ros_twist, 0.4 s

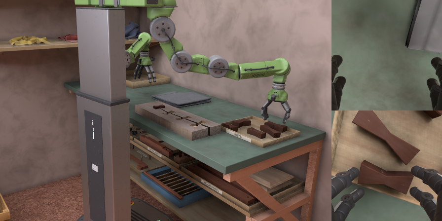R 504 -574 888, 0 0 -100, -24 97 0, 77, tips 18 -48 147, 18 44 147, -18 45 147, -18 -45 147. L 460 336 949, 0 0 -100, 0 -100 0, 126, tips 18 74 147, 18 -74 147, -18 -74 147, -18 74 147. Base. Camera -1056 -1336 1425, 69 67 -29, 70 -71 1

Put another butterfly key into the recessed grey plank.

right_twist: {linear: {x: 0.007, y: 0.000, z: 0.002}, angular: {x: 0.00, y: 0.00, z: 0.63}}
right_gripper: {position: 0.049}
right_thumb: {thumb_x: 0.000, thumb_y: 0.026, thumb_z: 0.000}
right_index: {index_x: 0.000, index_y: -0.034, index_z: 0.000}
right_middle: {middle_x: 0.000, middle_y: -0.034, middle_z: 0.000}
right_ring: {ring_x: 0.000, ring_y: 0.034, ring_z: 0.000}
left_twist: {linear: {x: 0.000, y: 0.000, z: 0.000}, angular: {x: 0.00, y: 0.00, z: 0.00}}
left_gripper: {position: 0.126}
left_thumb: {thumb_x: 0.000, thumb_y: 0.000, thumb_z: 0.000}
left_index: {index_x: 0.000, index_y: 0.000, index_z: 0.000}
left_middle: {middle_x: 0.000, middle_y: 0.000, middle_z: 0.000}
left_ring: {ring_x: 0.000, ring_y: 0.000, ring_z: 0.000}
cmd_vel: {linear: {x: 0.000, y: 0.000}, angular: {z: 0.000}}
